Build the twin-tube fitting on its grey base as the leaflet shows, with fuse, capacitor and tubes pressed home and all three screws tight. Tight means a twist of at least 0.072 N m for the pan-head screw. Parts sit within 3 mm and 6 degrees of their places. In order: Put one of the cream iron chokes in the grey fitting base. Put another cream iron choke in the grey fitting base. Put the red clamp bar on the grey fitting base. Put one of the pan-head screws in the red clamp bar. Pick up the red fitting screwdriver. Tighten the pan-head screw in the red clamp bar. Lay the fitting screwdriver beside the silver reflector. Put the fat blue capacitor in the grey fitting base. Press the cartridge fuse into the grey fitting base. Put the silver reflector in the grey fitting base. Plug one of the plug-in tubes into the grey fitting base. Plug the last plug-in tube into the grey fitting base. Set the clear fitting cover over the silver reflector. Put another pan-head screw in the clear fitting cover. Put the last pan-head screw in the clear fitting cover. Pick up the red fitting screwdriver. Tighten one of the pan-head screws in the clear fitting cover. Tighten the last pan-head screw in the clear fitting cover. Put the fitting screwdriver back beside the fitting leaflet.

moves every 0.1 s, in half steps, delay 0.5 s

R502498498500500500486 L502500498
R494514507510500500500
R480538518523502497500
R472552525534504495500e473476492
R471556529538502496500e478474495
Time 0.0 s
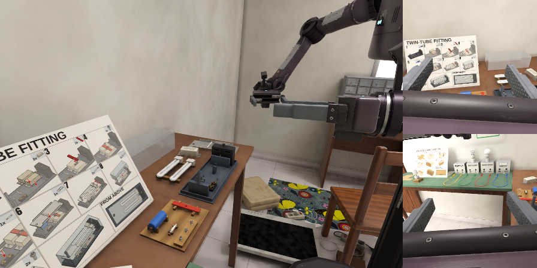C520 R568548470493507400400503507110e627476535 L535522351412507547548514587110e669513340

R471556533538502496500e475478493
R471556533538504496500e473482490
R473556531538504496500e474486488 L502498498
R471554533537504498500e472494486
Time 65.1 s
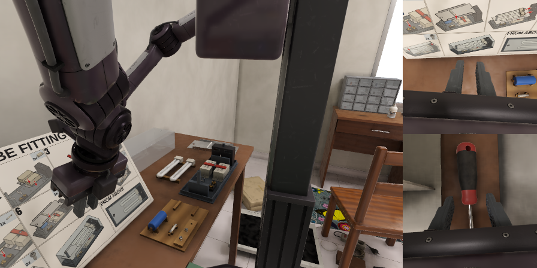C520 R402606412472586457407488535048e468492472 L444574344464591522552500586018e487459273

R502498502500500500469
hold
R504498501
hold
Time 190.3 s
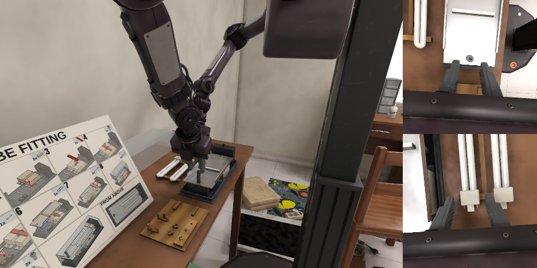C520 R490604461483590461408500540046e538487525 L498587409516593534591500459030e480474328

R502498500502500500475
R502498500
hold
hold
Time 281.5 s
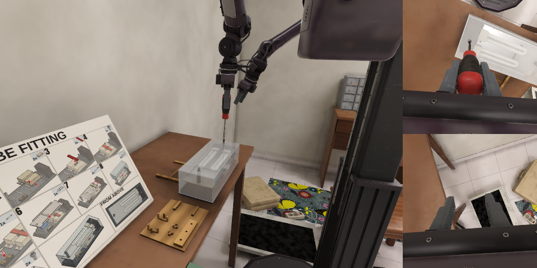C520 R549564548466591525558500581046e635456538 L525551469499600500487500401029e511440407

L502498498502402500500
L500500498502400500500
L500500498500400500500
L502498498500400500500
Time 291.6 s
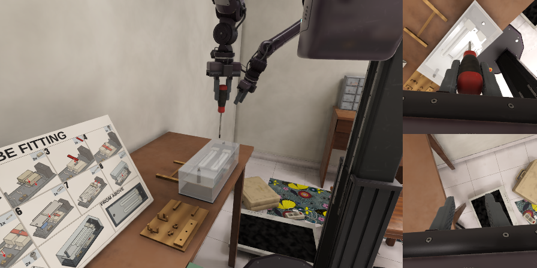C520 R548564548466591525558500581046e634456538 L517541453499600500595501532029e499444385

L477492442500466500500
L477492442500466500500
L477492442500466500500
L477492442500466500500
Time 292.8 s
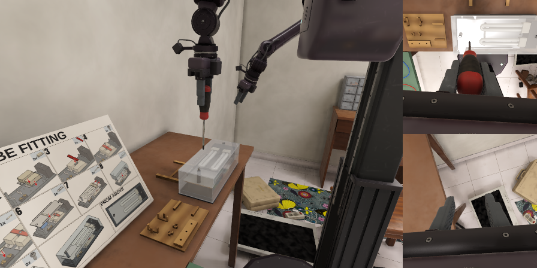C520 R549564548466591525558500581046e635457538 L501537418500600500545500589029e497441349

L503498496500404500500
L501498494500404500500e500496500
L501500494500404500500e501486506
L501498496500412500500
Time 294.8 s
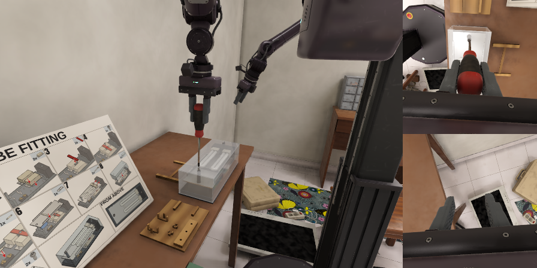C520 R548564548466591525558500581046e635456538 L499549412500600500410500543029e497449344

L502508498
hold
hold
hold
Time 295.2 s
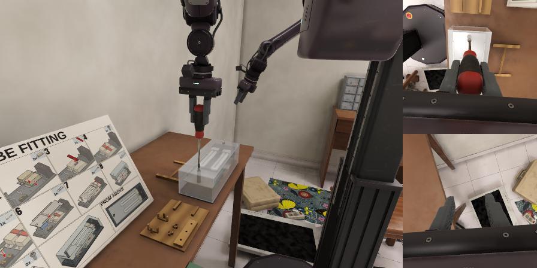C520 R549564548466591525558500581046e635456538 L499550412500600500410500543029e497450345

L500506498500544498500e499490506
L500506498500588500500
L502506498502600500500e501480515
L503506496502602500500
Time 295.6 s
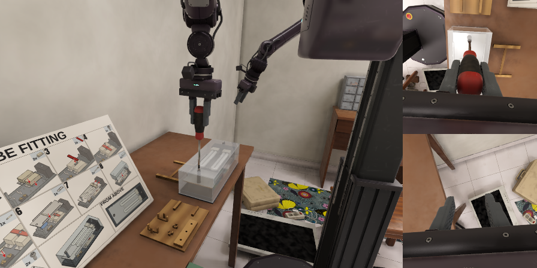C520 R549564548466591525558500581046e634456538 L499551412499600500410500543029e496450345

L505506497502602500500
L504506499500602500500
L502506498500602500500e500480518
L503506496500602500500
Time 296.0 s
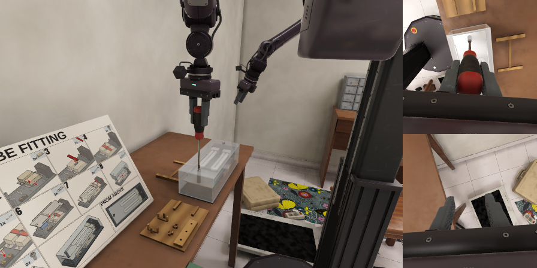C520 R549564548466591525558500581046e634457538 L499551412500600500436500577029e497446347

L505506497500604500500
L503506496500604500500e502478519
L503506496500602500500e500494508
L503504496500602500500
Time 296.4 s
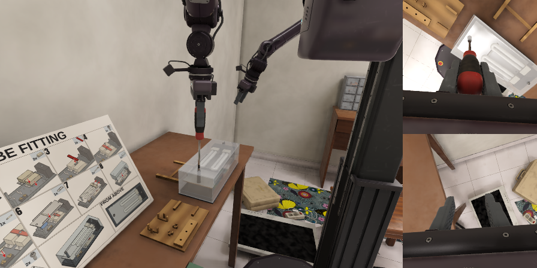C520 R549564548466591525558500581046e635457538 L499551412500600500498500600029e497443349

L503504495502602500500e500502500
L503504495502602500500e498506498
L503504496500602500500e498504502
L503504496500604500500e498508502
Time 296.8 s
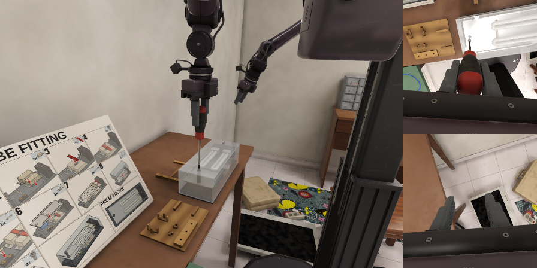C520 R549564548466591525558500581046e635457538 L499551412500600500576500565029e498438352

L503504496500604500500
L503504496500602500500e498506500
L503504496500602500500
L501504494502596500500
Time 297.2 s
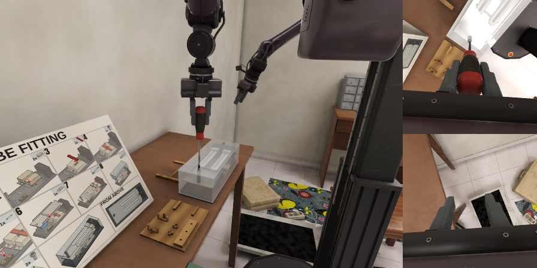C520 R549564548466591525558500581046e635457538 L499551412500600500600500503029e498437352

L501504496502560500500
hold
hold
hold
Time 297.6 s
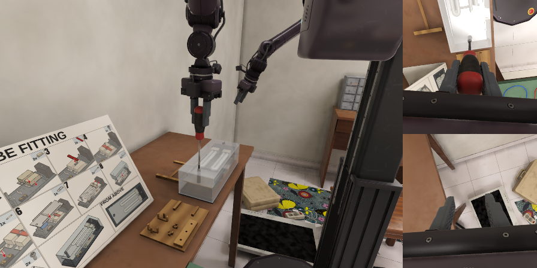C520 R549564548466591525558500581046e635457538 L500551412500600500566500425029e498437352

hold
L503496496500494500500
L503488496502482500500
L502488498500448500500
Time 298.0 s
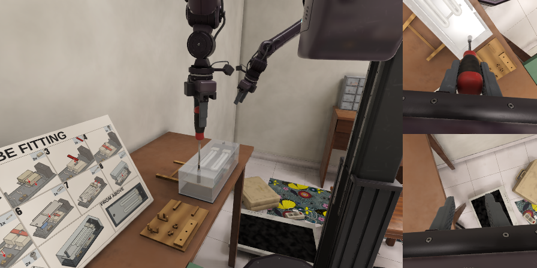C520 R549564548466591525558500581046e635456538 L500551412500600500536500407029e498436352

L502494498500416500500
L502498498500402500500
L500500498500400500500
L500500498500400500500
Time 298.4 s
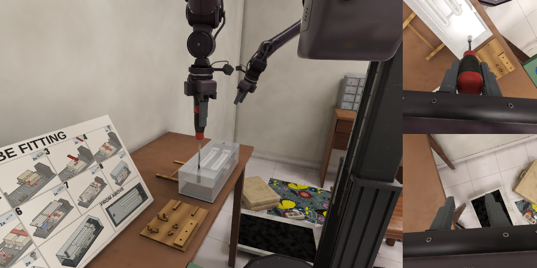C520 R548564548466591525558500581046e635457538 L500550412500600501541501409029e498436351

L500500498500400500500
L500498498500400500500e497518493
L500498498500400502500
L500500498500400502500
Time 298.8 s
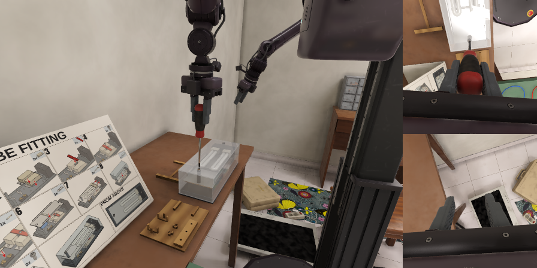C520 R549564548466591525558500581046e635456538 L500549412500600500586500449029e498439350

L500500498502398500500
L501500496502398500500e499516494
L501498496500400500500
L500498498500400500500
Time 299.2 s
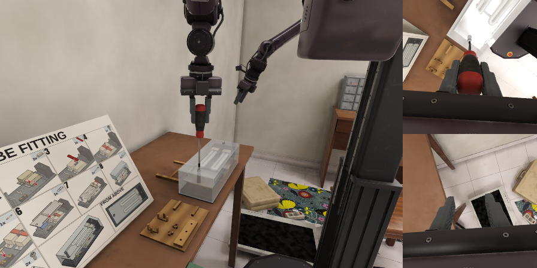C520 R549564548466591525558500581046e635457538 L499549412500600499595501532029e497445347

L503500496500400500500
L503500496500400500500e499516494
L501498496500400500500
L501498496500400500500e500510500
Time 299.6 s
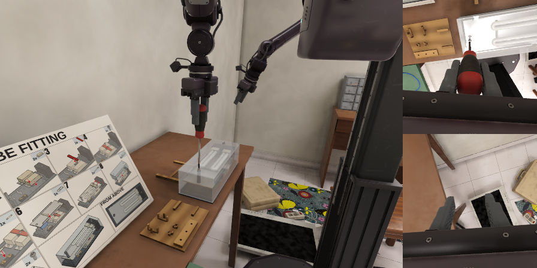C520 R548564548466591525558500581046e635456538 L499550412499600500553500585029e497449345

L503500496500400500500e499496504
L503498496500398500500e500496502
L500498498502398500500
L503500496502400500500e500502498
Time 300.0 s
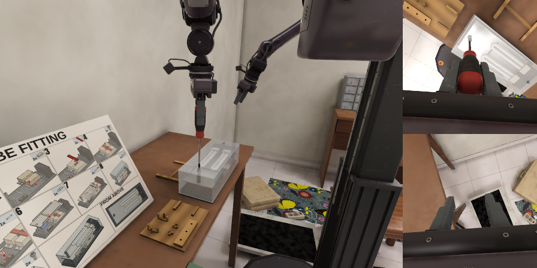C520 R549564548466591525558500581046e635456538 L499550412500600500479500598029e497453344

L503500495500400500500e499492504
L503498496500400500500
L502500498500406498500e500514500
L502506498500442498500
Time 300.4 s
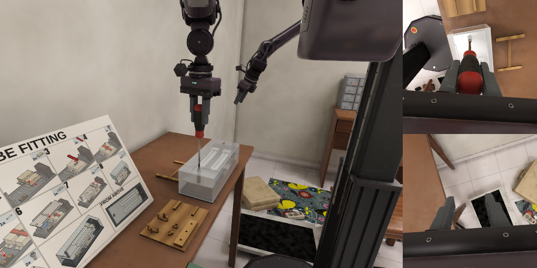C520 R549564548466591525558500581046e635457537 L499550412500600500411500546029e497454343

L501512496500488500500
L501508496502542502500
L500504498500584500500e498486510
L500504498500602500500
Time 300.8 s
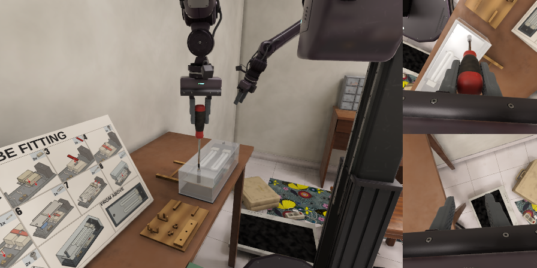C520 R549564548466591525558500581046e635457538 L499550412500600500404500473029e497455343

L500504498500606500500
L502504498500606500500e498482510
L502504498500606500500
L502504498500606500500
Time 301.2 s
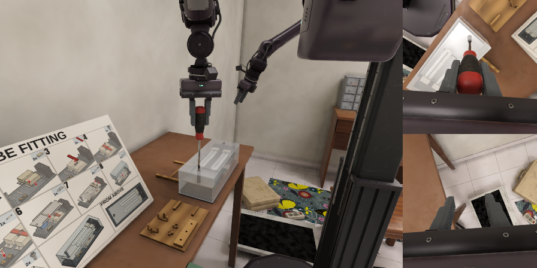C520 R549564548466591525558500581046e635457538 L499551412500600500400500497029e497454343

L502504498500606500500
L503504496500606500500
L503504496502606500500
L503504496500606500500
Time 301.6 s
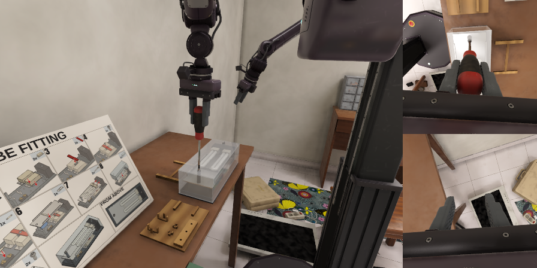C520 R549564548466591525558500581046e635457538 L499551412500600500428500569029e496450345

L502504498500606500500e500478518
L503504496500606500500
L503504496500606500500
L503504496500606500500
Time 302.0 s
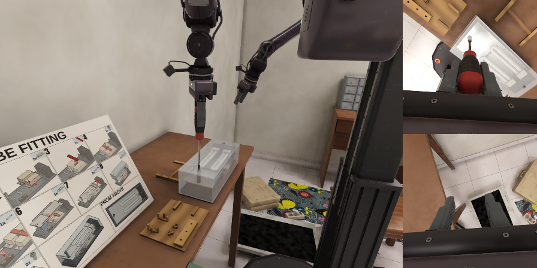C520 R549564548466591525558500581046e635457538 L499551412500600500500500600029e497447347

L503504496500606500500e502476519
L503504496500606500500
L503504496500606500500e500492508
L503504495500606500500e500502502
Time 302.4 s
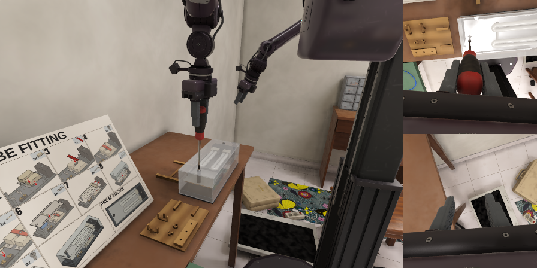C520 R549564548466591525558500581046e635457538 L499551412500600500572500570029e497442349

L503504495500606500500
L503504495500606500500e499498504
L503504496500606500500e496510497
L501504496500606500500
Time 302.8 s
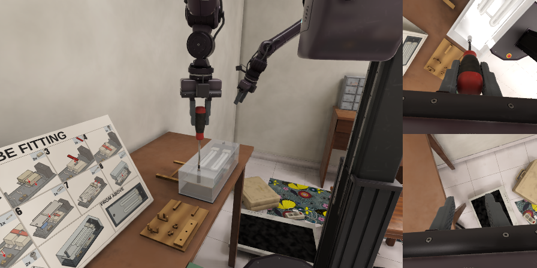C520 R549564548466591525558500581046e635457538 L499551412500600500600500508029e497438352

L501504496500598500500
L501504496500562500500
hold
L503504496502506500500
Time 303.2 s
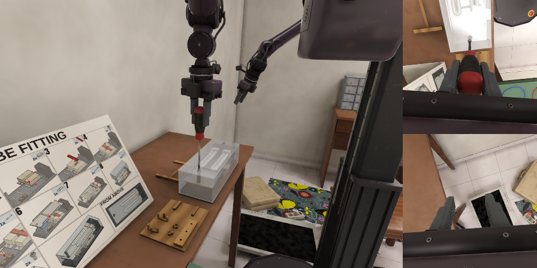C520 R549564548466591525558500581046e635457538 L500551412499600500568500427029e498438352

hold
hold
L500496498500494500500
L502488498500480500500
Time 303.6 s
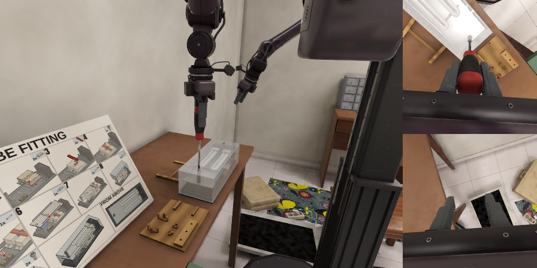C520 R549564548466591525558500581046e635457538 L500551412500600500528500404029e498436353

L502488498500448500500
L502494498500416500500
L503498496500402500500
L501500496500400500500
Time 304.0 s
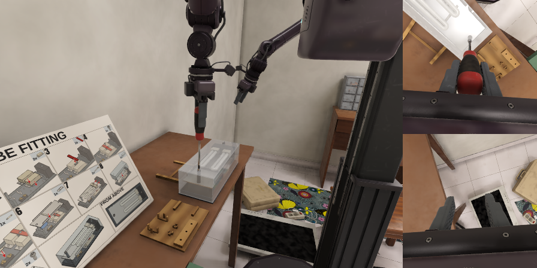C520 R549564548466591525558500581046e635457538 L500551412500600500527501404029e498436352

L500500498502400500500
L500500500500400502500
L500498498500400500500e498516502
L500498498500400500500
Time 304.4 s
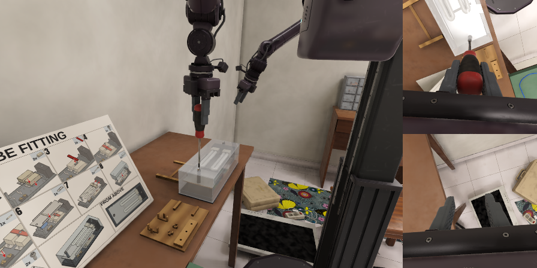C520 R549564548466591525558500581046e635457538 L500549412500600500575500434029e498439350

L502498498502400500500
L501500496500400500500
L501500496500400500500
L500500498500400500500e498516498
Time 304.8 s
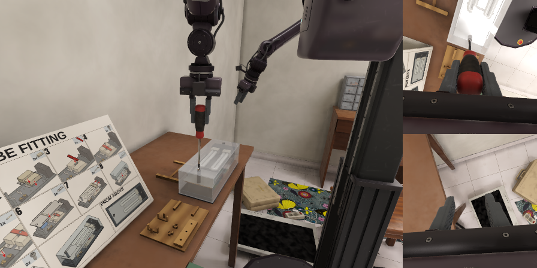C520 R548564548466591525558500581046e635456538 L499550412500600500600500505029e497444348

L500498498500400500500
L500498498500398500500
L501500496500400500500
L501500496500400500500e499514494
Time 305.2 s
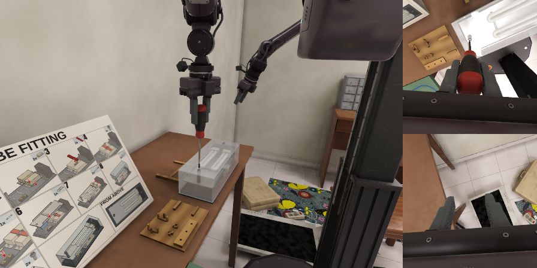C520 R549564548466591525558500581046e635456538 L499550412500600500568500573029e497449345

L501498496500398500500
L503498496500398500500e500496502
L503500496500400500500e499492504
L502498498500400500500
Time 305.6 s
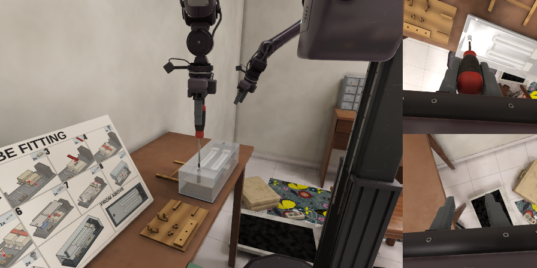C520 R549564548466591525558500581046e635457538 L499550412500600500497500600029e497453344

L503500496500400500500e500510500
L501500496500400500500e499490504
L501498496500400500500
L503498496500406500500
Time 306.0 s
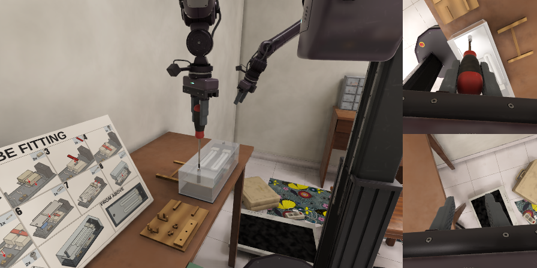C520 R548564548466591525558500581046e635457538 L499550412500600500435500576029e497453343

L505506497500442500500
L503512496502488500500
L500508498502540500500e499494504
L500504498500582500500e498482512
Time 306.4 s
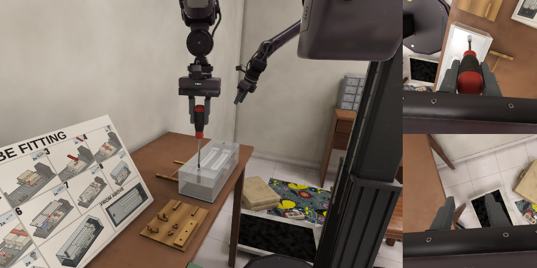C520 R548564548466591525558500581046e635456538 L499550412500600500400500499029e497454343

L500504498500600500500
L500504498500604500500
L502504498500604500500e498482510
L502504498500604500500
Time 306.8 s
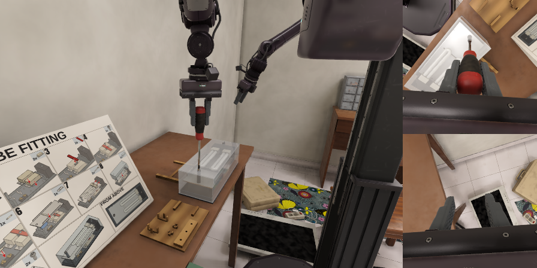C520 R549564548466591525558500581046e635456538 L499551412500600500401500487029e497455343

L502504498500604500500
L502504498500604500500
L503504496502604500500
L503504496502604500500
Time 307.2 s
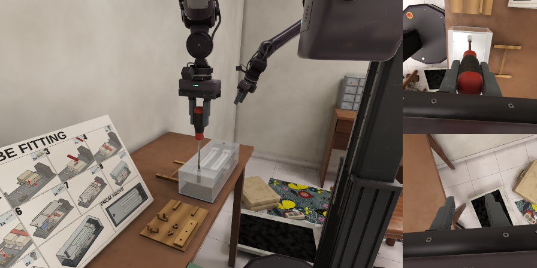C520 R549564548466591525558500581046e635457538 L499551412500600500420500559029e496451345

L502504498500604500500
L502504498500604500500
L503504496500604500500e501478515
L505504497502604500500
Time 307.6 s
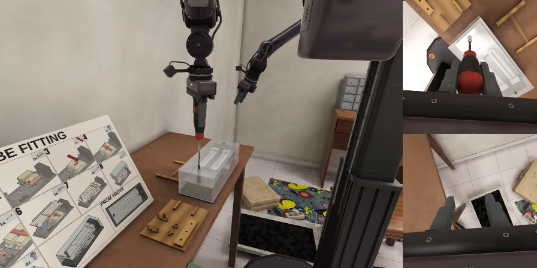C520 R549564548466591525558500581046e634456538 L499551412500600500485500599029e496448347

L505504497500604500500
L503504496500606500500
L503504496500604500500e503476515
L503504496500604500500e501488513
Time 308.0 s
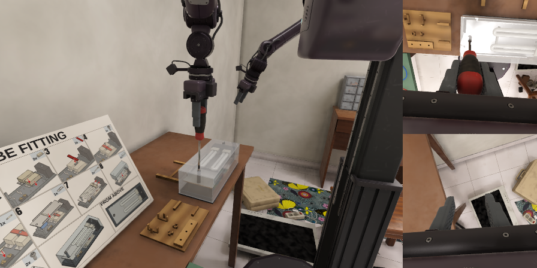C520 R549564548466591525558500581046e634456538 L499551412500600499551501586029e496445348

L503504496500604500500e500500502
L503504495502604500500
L503504495502604500500e501496504
L503504496500604500500e496510497
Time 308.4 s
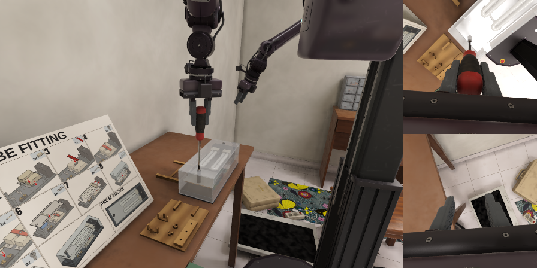C520 R549564548466591525558500581046e635457538 L499551412500600500597500524029e497440351

L501504496500604500500
L501504496500596500500
L503504496500560500500
L503504496500522500500
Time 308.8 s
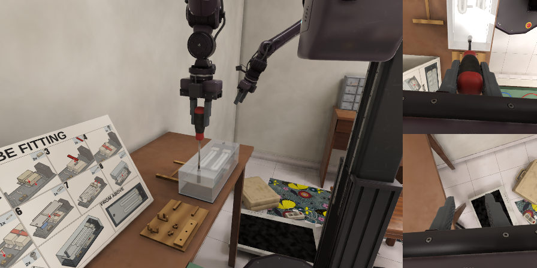C520 R549564548466591525558500581046e635457538 L500551412499600500580501440029e498437352

hold
hold
L503496496500494500500
L503488496500482500500
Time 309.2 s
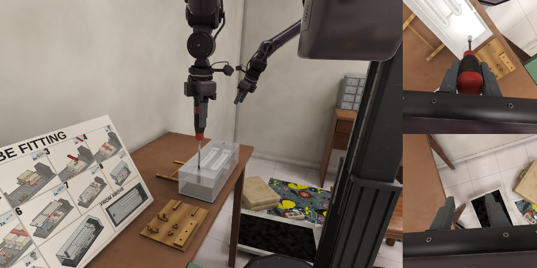C520 R549564548466591525558500581046e635457538 L500551412499600500529500404029e498436353

L502488498500450500500
L502494498502416500500
L502498498502402500500
L501500496500400500500
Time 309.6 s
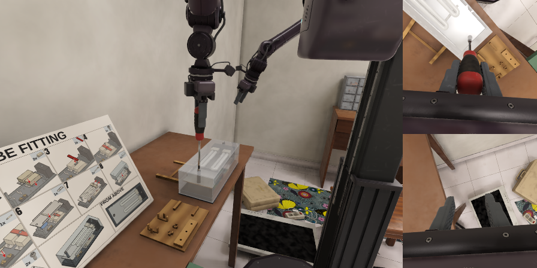C520 R549564548466591525558500581046e635457538 L500551412500600500528500404029e498436353

L500500498500400500500
L500500500500400500500
L500498498500400500500e497518493
L500498498502400500500
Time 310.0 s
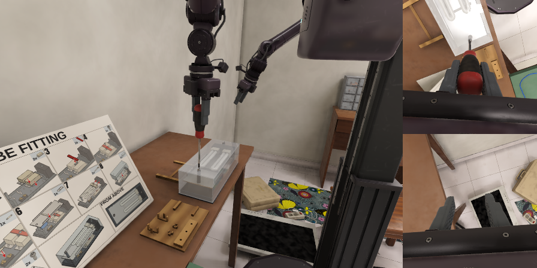C520 R549564548466591525558500581046e635456538 L500550412499600500575501434029e498439349

L500500498500400500500
L500500498500400500500e498516500
L501498496500398500500
L503498496500400500500
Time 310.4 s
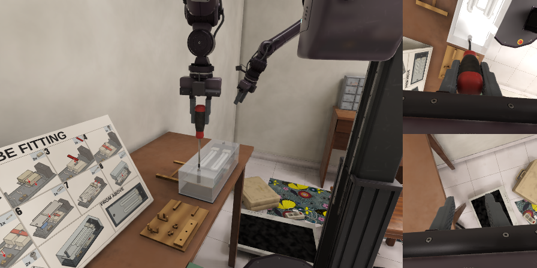C520 R548564548466591525558500581046e635457538 L499550412500600500600500505029e497444347

L503500496500400500500
L500500498500400500500e498516498
L501498496500400500500
L501498496500398500500
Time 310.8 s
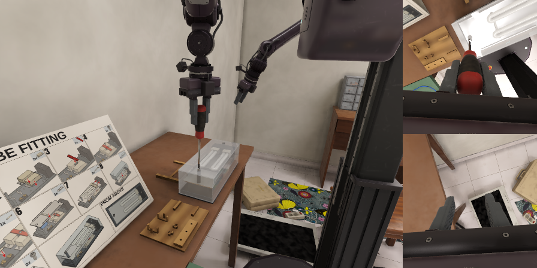C520 R549564548466591525558500581046e635457538 L499550412500600500568500574029e497448346

L501500496500400500500
L501500496500400500500e500498502
L501498496500400500500e499486504
L502498498500400500500
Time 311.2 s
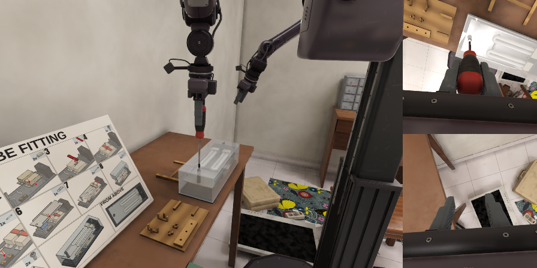C520 R548564548466591525558500581046e635457538 L499550412500600500507500600029e497452344

L505500497500398500500e500502502
L503500496500398500500e499490504
L501498496500400500500
L503500496500408500500
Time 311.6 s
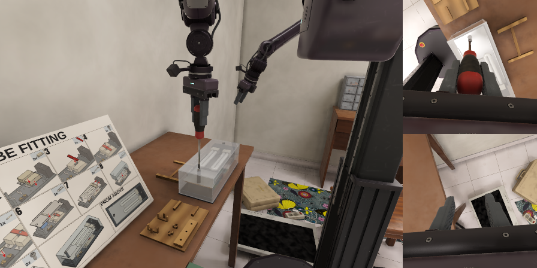C520 R548564548466591525558500581046e635457538 L499550412500600500428500569029e497453343

L503506496502442500500
L501510496500488500500
L500508498500540500500
L500504498500582500500e498482512
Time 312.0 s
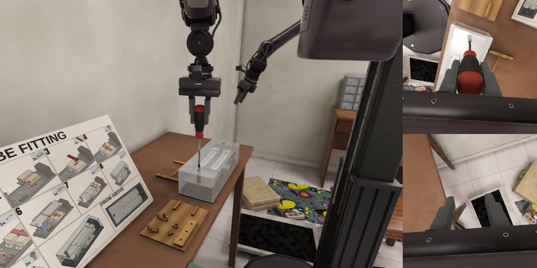C520 R549564548466591525558500581046e635457538 L499550412500600500400500508029e497453343

L500504498500600500500
L502504498500604500500
L502504498500604500500
L502504498500604500500
